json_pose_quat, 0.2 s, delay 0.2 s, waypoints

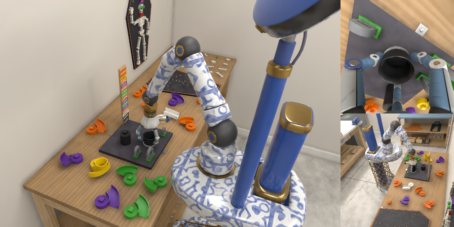R 428 -148 49, 0 1 -100, 1 100 1, 67, tips 0 -43 146, 35 20 146, -36 21 146. Base. Camera -30 819 999, 28 -75 -59, -93 -38 5
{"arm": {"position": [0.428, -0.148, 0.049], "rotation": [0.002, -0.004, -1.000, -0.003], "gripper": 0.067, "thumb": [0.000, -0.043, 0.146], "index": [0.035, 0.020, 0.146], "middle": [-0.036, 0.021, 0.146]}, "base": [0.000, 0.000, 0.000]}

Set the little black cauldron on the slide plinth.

{"arm": {"rotation": [0.005, -0.004, -1.000, 0.002], "gripper": 0.084, "thumb": [0.000, -0.051, 0.146], "index": [0.044, 0.026, 0.146], "middle": [-0.044, 0.026, 0.147]}}
